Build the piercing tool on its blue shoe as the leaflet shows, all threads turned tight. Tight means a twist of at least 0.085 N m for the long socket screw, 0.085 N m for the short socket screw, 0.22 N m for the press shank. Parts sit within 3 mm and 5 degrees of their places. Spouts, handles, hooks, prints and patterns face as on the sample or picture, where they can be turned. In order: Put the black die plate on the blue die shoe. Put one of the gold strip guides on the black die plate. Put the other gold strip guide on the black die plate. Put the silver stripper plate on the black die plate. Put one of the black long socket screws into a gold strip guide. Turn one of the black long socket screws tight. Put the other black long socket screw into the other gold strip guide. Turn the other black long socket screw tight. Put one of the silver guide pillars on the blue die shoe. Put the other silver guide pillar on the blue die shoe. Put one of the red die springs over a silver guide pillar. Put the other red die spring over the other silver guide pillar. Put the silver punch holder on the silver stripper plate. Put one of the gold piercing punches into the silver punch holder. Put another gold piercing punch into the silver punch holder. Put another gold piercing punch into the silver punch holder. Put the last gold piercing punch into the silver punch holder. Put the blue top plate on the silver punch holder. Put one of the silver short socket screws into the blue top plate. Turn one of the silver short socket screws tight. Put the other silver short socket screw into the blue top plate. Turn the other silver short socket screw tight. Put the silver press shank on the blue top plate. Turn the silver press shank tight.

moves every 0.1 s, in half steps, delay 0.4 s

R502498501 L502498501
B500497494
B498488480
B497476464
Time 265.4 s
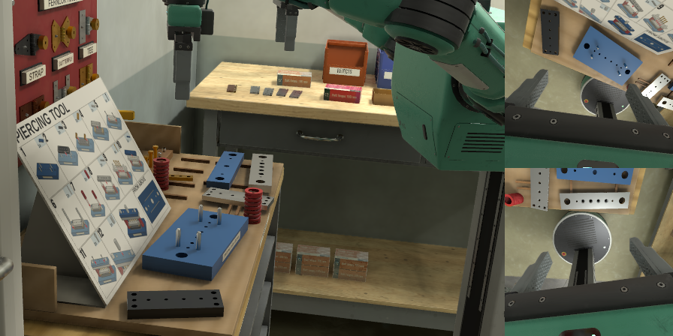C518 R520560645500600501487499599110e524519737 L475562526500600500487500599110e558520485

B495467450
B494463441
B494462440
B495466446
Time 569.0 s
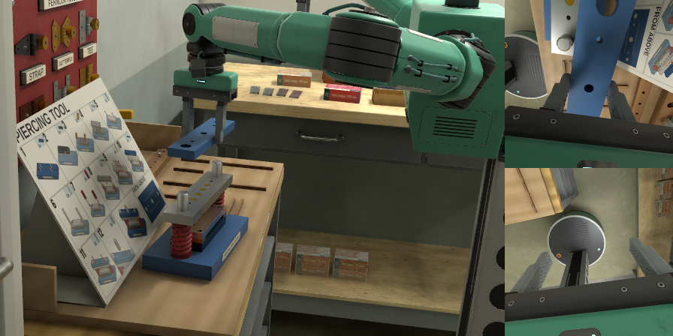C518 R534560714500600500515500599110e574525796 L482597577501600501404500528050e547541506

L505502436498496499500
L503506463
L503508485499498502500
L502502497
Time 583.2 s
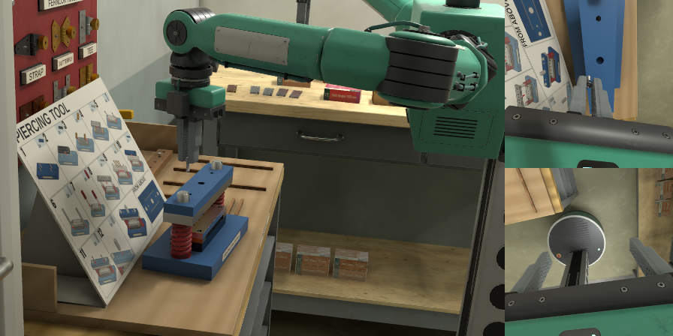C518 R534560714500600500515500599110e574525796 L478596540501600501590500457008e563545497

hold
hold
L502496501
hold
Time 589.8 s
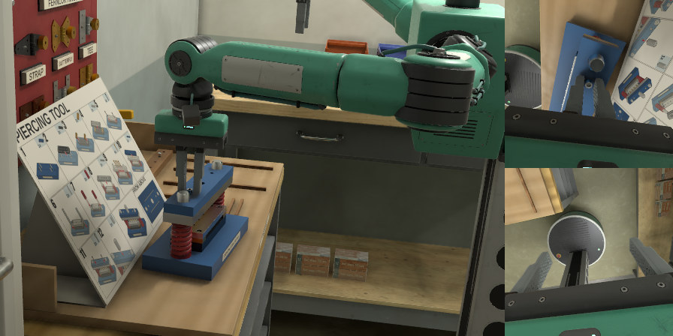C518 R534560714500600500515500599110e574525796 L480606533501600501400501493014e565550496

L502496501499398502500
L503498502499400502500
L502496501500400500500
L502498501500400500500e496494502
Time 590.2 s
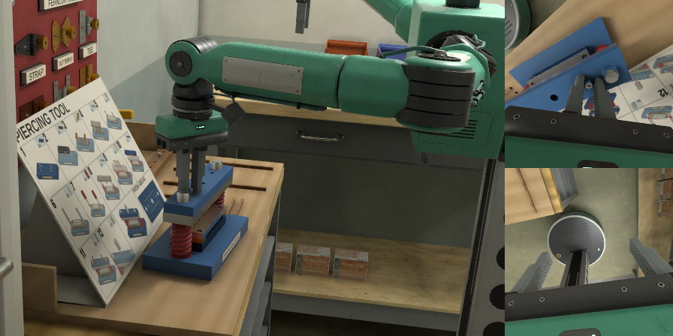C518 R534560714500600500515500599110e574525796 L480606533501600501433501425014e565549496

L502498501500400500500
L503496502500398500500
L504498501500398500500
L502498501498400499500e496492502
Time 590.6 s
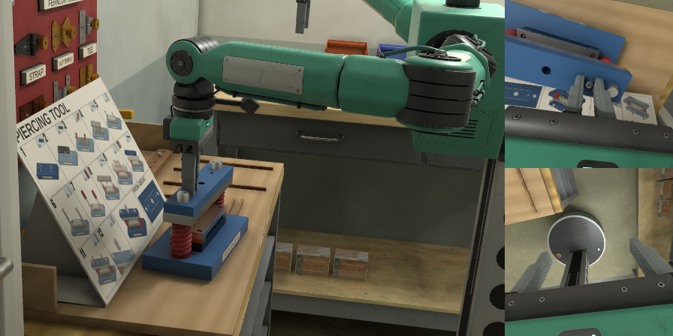C518 R534560714500600500515500599110e574525796 L480606533500600501504501400014e565550496

L502498501498400499500
L502496501499400502500
L503496502500400500500
L503498502500398500500
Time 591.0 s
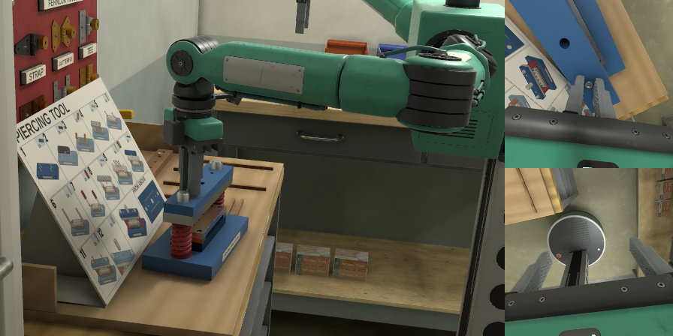C518 R534560714500600500515500599110e574525796 L480606533500600501573500432014e565549496

L502498501500402500500e496494502
L502498501500420500500
L502496501500440500500
L502496501500468500500
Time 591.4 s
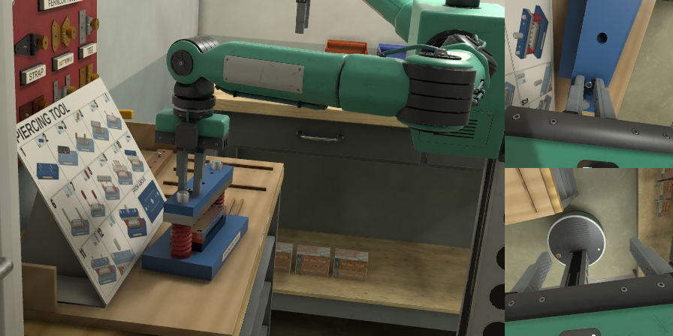C518 R534560714500600500515500599110e574525796 L480606533500600500600500502014e565550496

L503498499500490500500
L503498502
L503498502
hold
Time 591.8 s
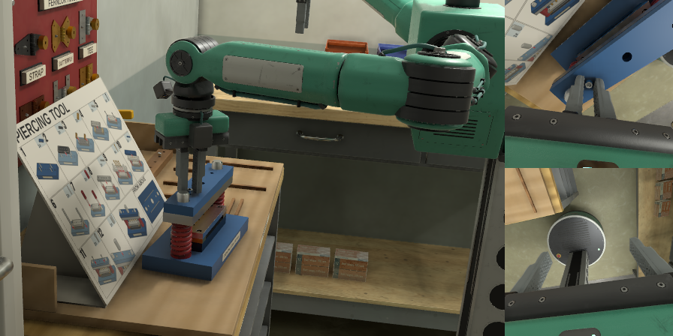C518 R534560714500600500515500599110e574525796 L480606533500600500584500553014e565549496

hold
L503498502
L504498505
hold
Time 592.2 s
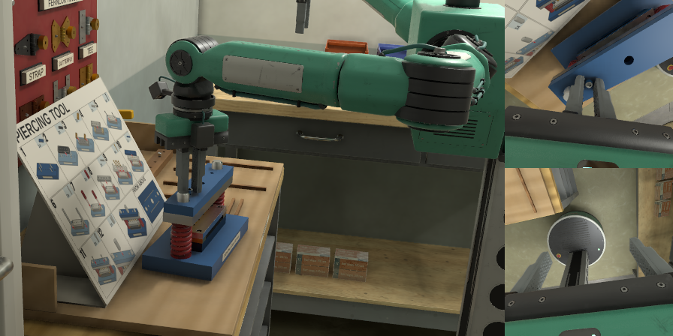C518 R534560714500600500515500599110e574525796 L480606533500600500584500555014e565549496

hold
L503496499500510500486
L501498498500522500500
L503498499500540500500
L503498499499558502500
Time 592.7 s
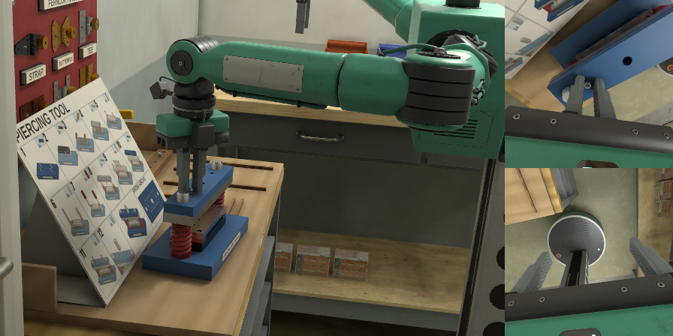C518 R534560714500600500515500599110e574525796 L480606534500600500584500555014e565549496

L503498499500578500500e496494502
L503498499500594500500
L502498501500600500500
L502498501500602500500
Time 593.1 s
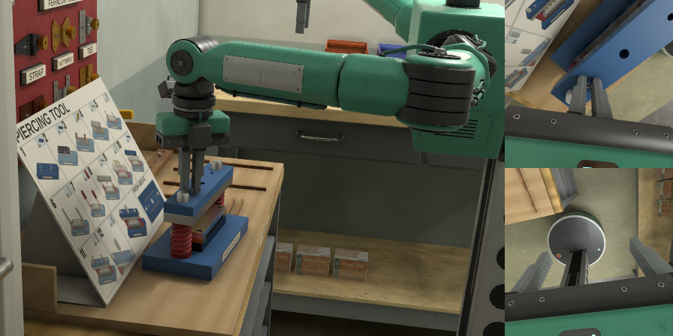C518 R534560714500600500515500599110e574525796 L480606533500600500596500528008e565550496

L502498501501602503500
L502498501501602503500e499494502
L502498501500602500500
L502498501500604500500
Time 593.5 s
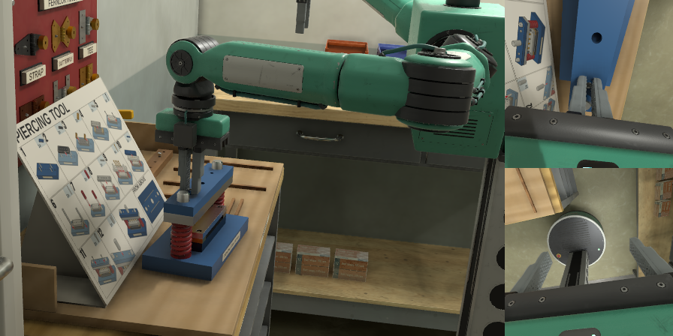C518 R534560714500600500515500599110e574525796 L480606533501600500589500455008e565550496

L502498501502602501500
L502498501502602501500
L502498501500602500500
L501498503500602500500e496494502
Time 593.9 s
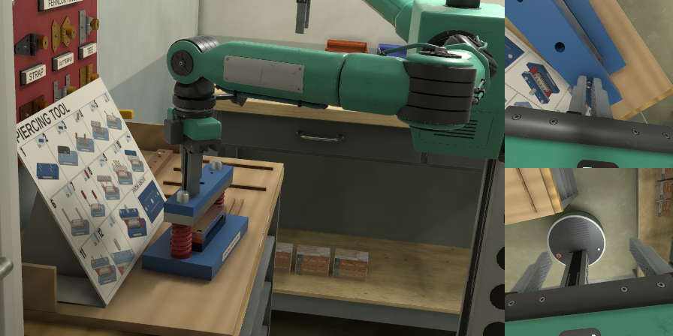C518 R534560714500600500515500599110e574525796 L480606533500600500531500405008e565549496

L501498503502602501500
L501498503502602501500
L502498501500602500500
L502498504500602500500e496494502
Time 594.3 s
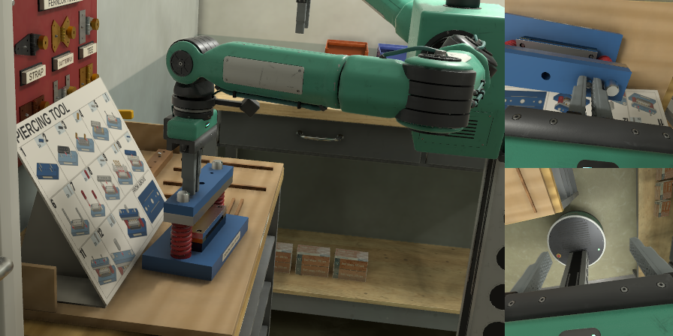C518 R534560714500600500515500599110e574525796 L480606533501600500456501410008e565550496

L502498504502602501500
L502498504503604499500
L503498502500604500500
L503498502500602500500
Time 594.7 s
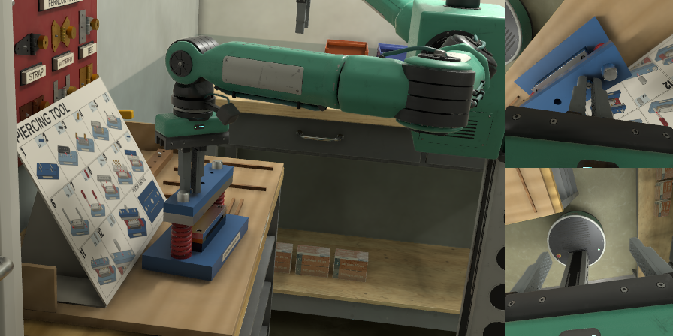C518 R534560714500600500515500599110e574525796 L480606533501600500405501468008e565550496

L503498502500602500500e496492502
L503498502500602500500
L503498502500602500500
L503498502500600500500
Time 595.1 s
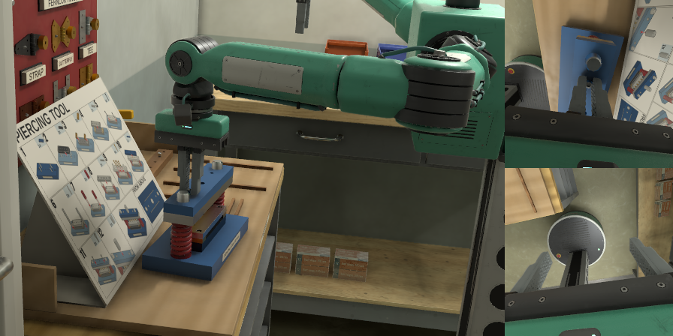C518 R534560714500600500515500599110e574525796 L480606533501600500410501544008e565550496

L503498502500582500500
L503498502500558500510
L503498502500526500506
L503498502500498500500
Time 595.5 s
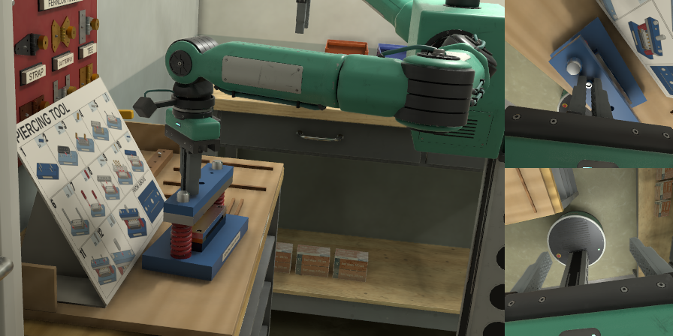C518 R534560714500600500515500599110e574525796 L480606533501600500467500594008e565550496

L502498501500482500500
L502498501500472500500
L502498501500458500500
L503498502500442500500e496494502
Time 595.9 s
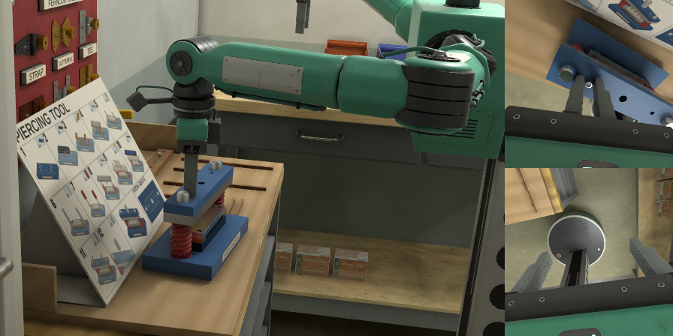C518 R534560714500600500515500599110e574525796 L480606533501600500490500600014e565550496

L503496502500422500500
L502496501500406500500
L503498499500402500500
L503498499500400500500e499492502
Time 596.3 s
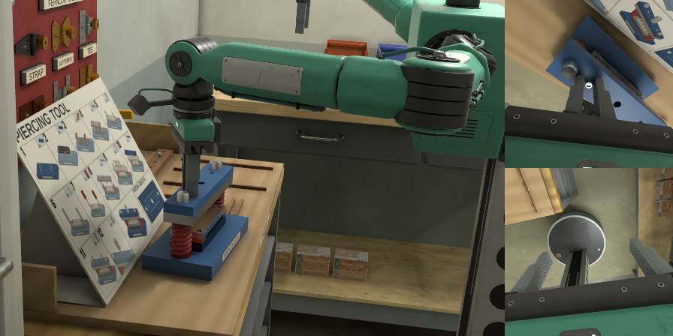C518 R534560714500600500515500599110e574525796 L480606533501600500459500591014e565550496

L503498502500400500500
L502494504500398500500
L503498502498398499500
L502498501498400499500
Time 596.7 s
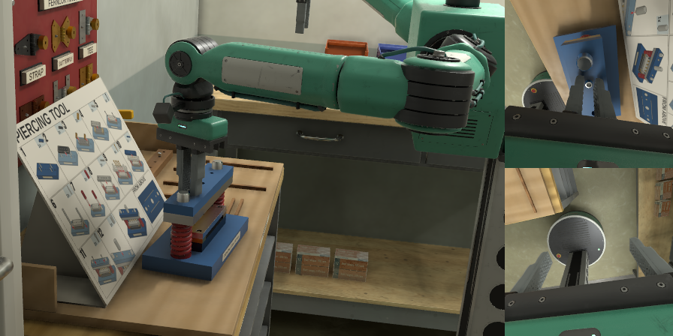C518 R534560714500600500515500599110e574525796 L480606533501600501409501541014e565550496

L502496501500400500500
L502498501499400502500e499492502
L502498501499398502500
L503496502500400500500
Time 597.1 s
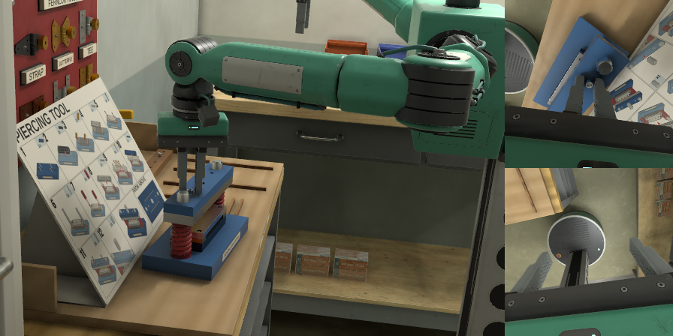C518 R534560714500600500515500599110e574525796 L480606533501600501406501465014e565550496

L503498502500400500500
L502496501500400500500
L502498501500398500500
L502498501500400500500e496494502
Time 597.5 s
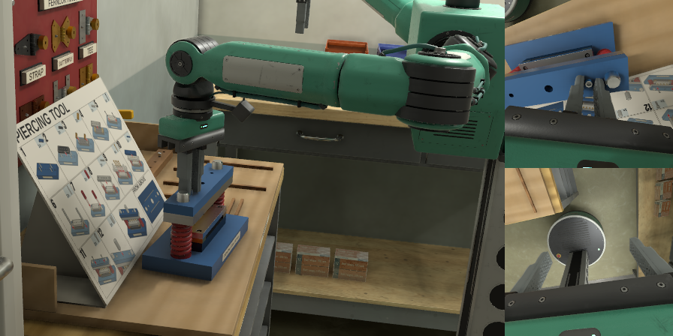C518 R534560714500600500515500599110e574525796 L480606533501600501457501410014e565549496

L502496501498400499500
L502496501498400499500
L503498502499400502500
L504498501499398502500
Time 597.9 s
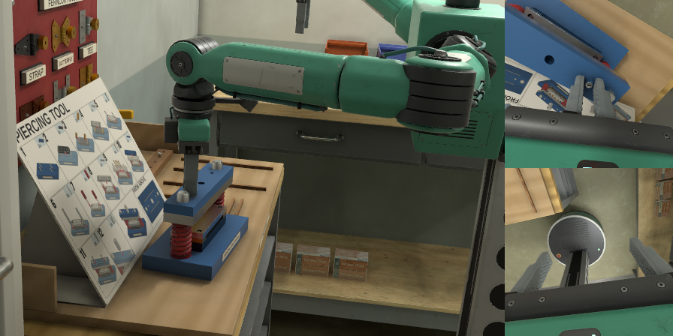C518 R534560714500600500515500599110e574525796 L480606533500600501532501405014e566550496

L503498499500400500500e496492502
L502496501500400500500
L501496503500400500500
L502498501500402500500
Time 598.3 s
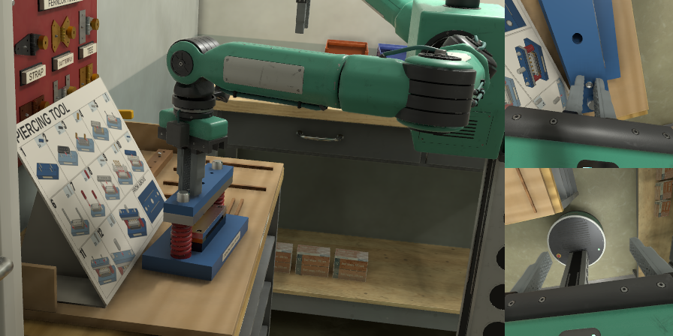C518 R534560714500600500515500599110e574525796 L480606533500600500589500455014e566550496

L503498499498418499500
L504498501500440500500
L503496502500468500500
hold
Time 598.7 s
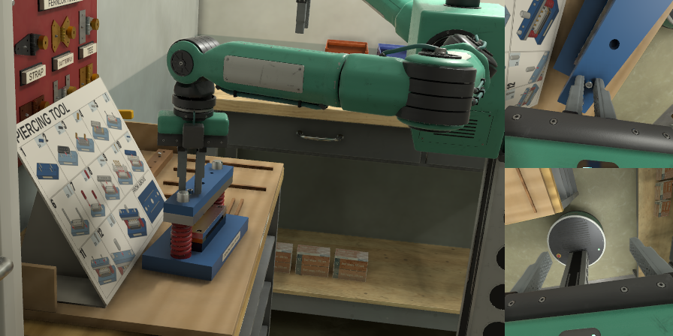C518 R534560714500600500515500599110e574525796 L480606533500600500596500529014e565549496

hold
L502498501500500500500
L502498501500502500486
L502498501500510500500
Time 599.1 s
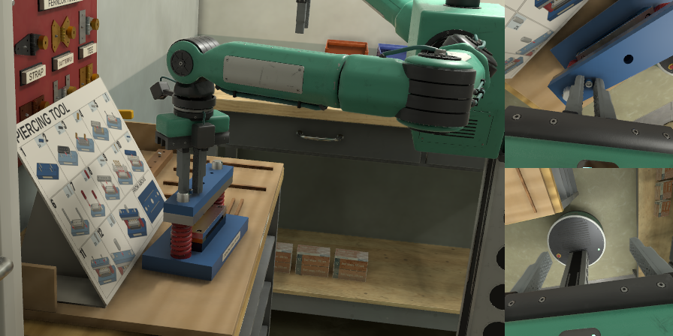C518 R534560714500600500515500599110e574525796 L480606533500600500584500554014e565550496

L502498501500522500500
L502498501500540500500e496494502
L502498501500558500500
L502498501500578500500
L502498501500594500500
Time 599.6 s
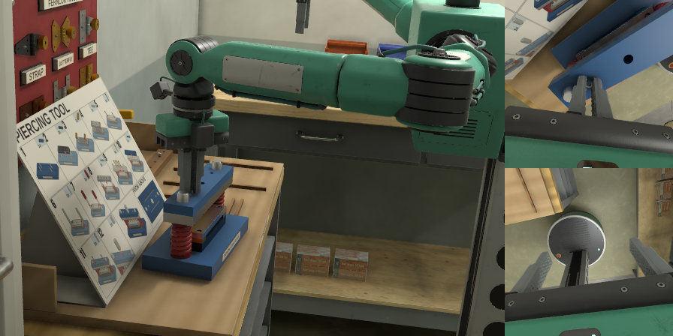C518 R534560714500600500515500599110e574525796 L480606533501600500587500550008e565550496

L502498501500600500500e496496502
L502498501500602500500
L503498502500602500500
L503498502500602500500
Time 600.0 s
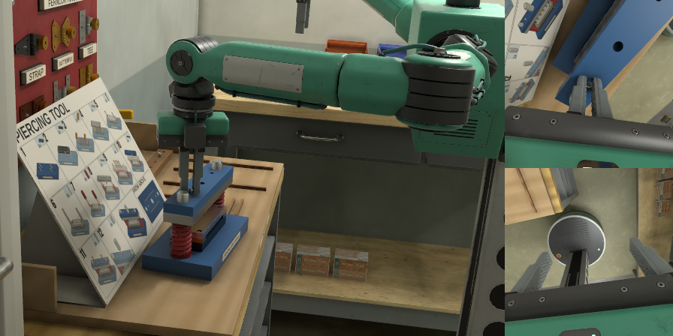C518 R534560714500600500515500599110e574525796 L480606533500600500600500501008e565550496

L503498502500602500500e496494502
L503498502501604498500
L503498502501602498500
L503498502500602500500
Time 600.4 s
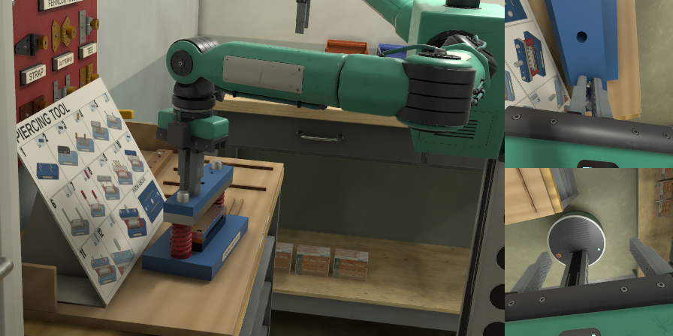C518 R534560714500600500515500599110e574525796 L480606533500600500572500431008e565550496

L503498502502602501500
L503498502503602499500e496494502
L503498502501602498500
L503498502500602500500
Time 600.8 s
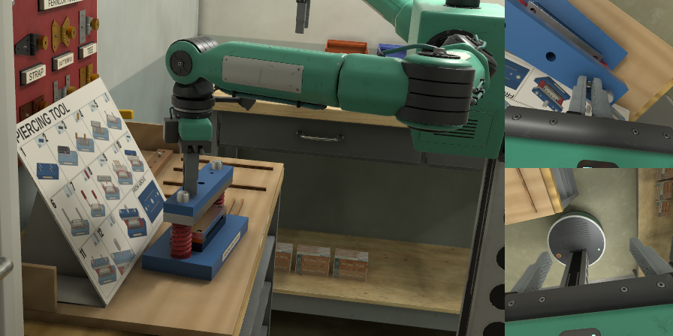C518 R534560714500600500515500599110e574525796 L480606533501600500503500400008e565550496

L503498502500602500500
L502498501500602500500
L502498501500602500500e496494502
L502498501500602500500
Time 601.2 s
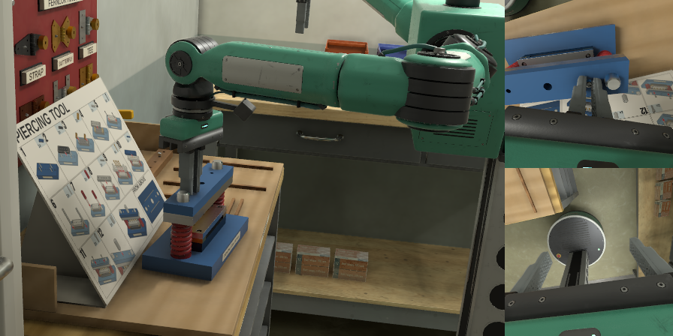C518 R534560714500600500515500599110e574525796 L480606533501600500431501427008e565550496

L502498501501602498500
L502498501501602498500
L502498501500602500500
L502498501500602500500e496496502
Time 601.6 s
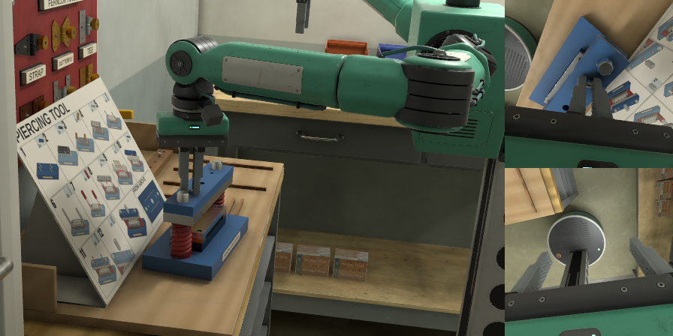C518 R534560714500600500515500599110e574525796 L480606533501600500400501497008e565549496

L502498501500602500500
L502498501500600500500
L502498501500582500500
L502498501502558501510
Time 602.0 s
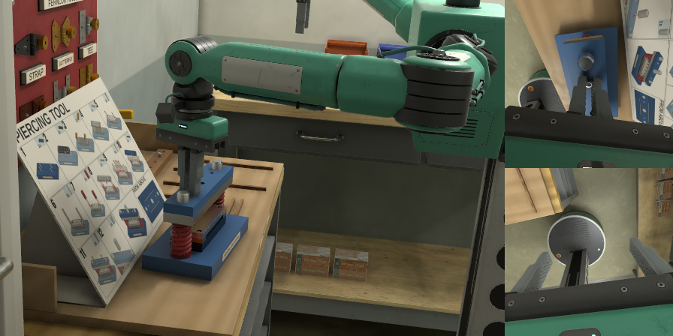C518 R534560714500600500515500599110e574525796 L480606533501600500427501568008e565550496

L502498501502528501506
L502498501500498500500
L503498502500482500500e492490504
L503498502500472500500
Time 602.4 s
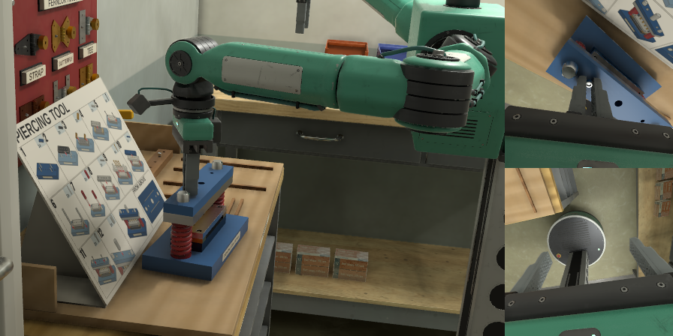C518 R534560714500600500515500599110e574525796 L480606533501600499485501599008e565550496

L502496501500458500500
L503498499500440500500
L502496501500422500500
L503496502500408500500
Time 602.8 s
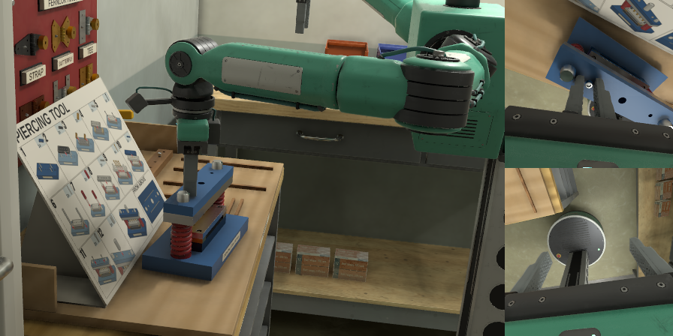C518 R534560714500600500515500599110e574525796 L480606533501600500484500599014e565549496

L503498502498400499500
L503498502497398501500e496494502
L502498501499400502500
L502496501500400500500
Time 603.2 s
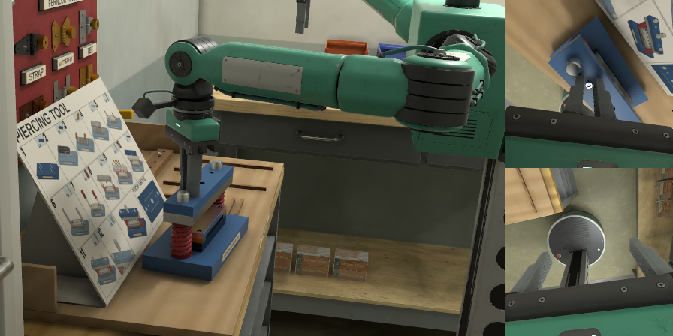C518 R534560714500600500515500599110e574525796 L480606533501600500438500578014e565550496

L502498501500400500500
L503498502499400502500e499492502
L503496502499398502500
L502494501500398500500
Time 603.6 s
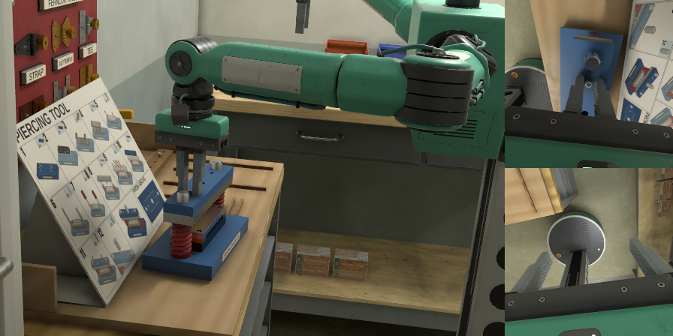C518 R534560714500600500515500599110e574525796 L480606533501600500401501512014e565550496

L502498501500400500500
L502498501500400500500
L503498502500400500500
L503498502499400502500e496494502
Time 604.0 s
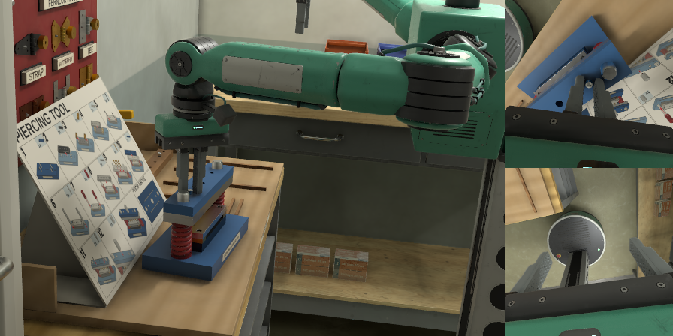C518 R534560714500600500515500599110e574525796 L480606533501600500420501440014e565549496

L502498501499400502500
L502496501500400500500
L503498499500400500500
L502498501500398500500
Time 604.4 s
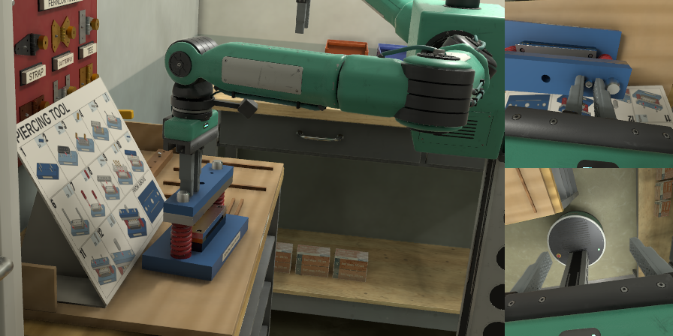C518 R534560714500600500515500599110e574525796 L480606533501600501485501401014e565549496

L503496502500398500500e496494502
L503496502498400499500
L502496501498400499500
L502498501500400500500
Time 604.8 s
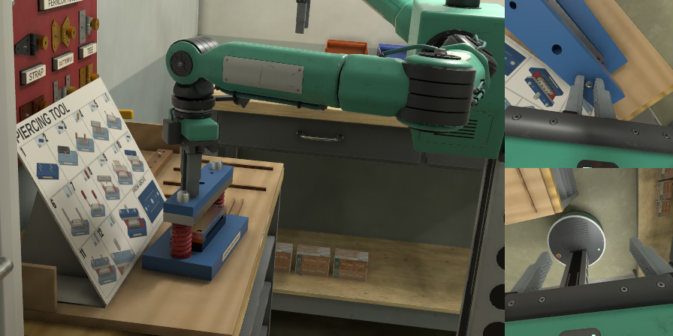C518 R534560714500600500515500599110e574525796 L480606533500600501558500418014e565550496

L502498501499400502500
L502498501499402502500e496494502
L504498501500418500500
L503496502500440500500
